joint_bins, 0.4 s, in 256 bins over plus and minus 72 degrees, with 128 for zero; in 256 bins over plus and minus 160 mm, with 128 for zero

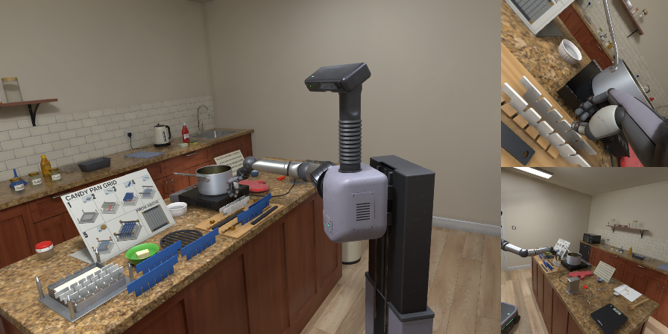R joints 146 104 45 69 -113 -55 13, 388 -671 88, 5 -4 -100, 75 -66 7, 9, tips 12 28 104, 20 50 105, 5 50 105, -8 34 55. Torso joints 827. Base. Camera 434 962 657, -8 -96 -26, -99 11 -8

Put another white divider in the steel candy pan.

127 128 122 126 130 135 129 29 128 128 128 128 128 128 128 128 128 128 128 128 128 128 128 128
